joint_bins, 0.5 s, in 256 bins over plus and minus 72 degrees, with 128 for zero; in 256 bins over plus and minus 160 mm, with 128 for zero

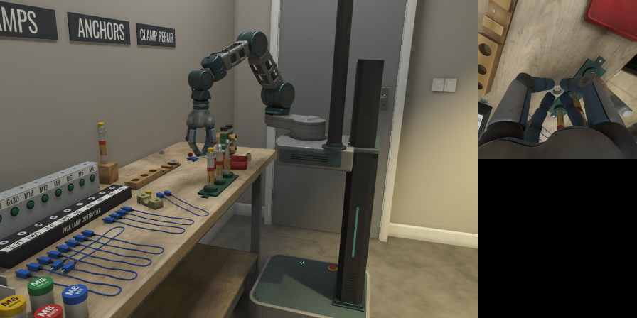R joints 24 -86 31 93 0 56 -105, 411 311 113, 0 0 -100, -98 22 0, 20, tips 0 -20 156, 19 0 157, 0 19 157, -20 0 157. Torso joints 589. Base. Camera -161 1585 452, 30 -92 -26, -95 -32 1

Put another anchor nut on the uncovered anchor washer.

124 125 119 127 128 139 99 9 128 128 128 128 128 128 128 128 128 128 128 128 128 128 128 128
